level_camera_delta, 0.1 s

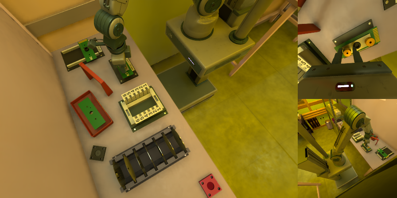R -133 532 372, -1 100 1, -10 -1 99, 33. Base. Camera 1440, -3 93 37, 100 4 0

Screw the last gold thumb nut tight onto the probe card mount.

R500500500500474500470
